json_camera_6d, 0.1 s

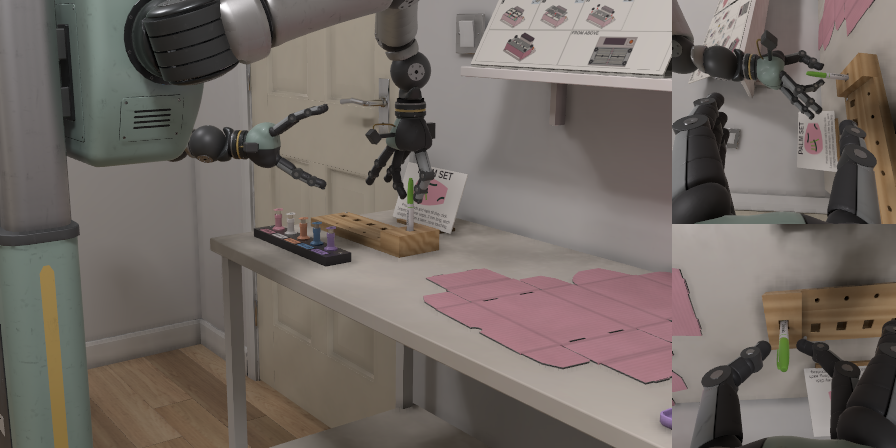R 144 -62 1689, 2 97 23, -56 -19 81, 29, tips 0 -24 145, 23 102 129, 0 22 147, -23 102 129. L -36 -155 1740, 98 4 -21, 0 98 21, 126, tips 0 76 145, 23 -74 147, 0 -74 147, -23 -75 146. Base. Camera 448, -1 -97 -23
{"right": {"position": [0.144, -0.062, 1.689], "rotation": [-0.832, 0.143, -0.537, -0.555, -0.186, 0.811], "gripper": 0.029, "thumb": [0.000, -0.024, 0.145], "index": [0.023, 0.102, 0.129], "middle": [0.000, 0.022, 0.147], "ring": [-0.023, 0.102, 0.129]}, "left": {"position": [-0.036, -0.155, 1.740], "rotation": [-0.210, 0.209, -0.955, 0.004, 0.977, 0.213], "gripper": 0.126, "thumb": [0.000, 0.076, 0.145], "index": [0.023, -0.074, 0.147], "middle": [0.000, -0.074, 0.147], "ring": [-0.023, -0.075, 0.146]}, "base": [0.000, 0.000, 0.000]}

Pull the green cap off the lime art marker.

{"right": {"position": [0.144, -0.062, 1.689], "rotation": [-0.832, 0.143, -0.536, -0.555, -0.187, 0.811], "gripper": 0.019, "thumb": [0.000, -0.019, 0.145], "index": [0.023, 0.102, 0.129], "middle": [0.000, 0.017, 0.147], "ring": [-0.023, 0.102, 0.129]}, "left": {"position": [-0.036, -0.155, 1.740], "rotation": [-0.210, 0.209, -0.955, 0.004, 0.977, 0.213], "gripper": 0.126, "thumb": [0.000, 0.075, 0.145], "index": [0.023, -0.074, 0.146], "middle": [0.000, -0.074, 0.147], "ring": [-0.023, -0.074, 0.147]}, "base": [0.000, 0.000, 0.000]}
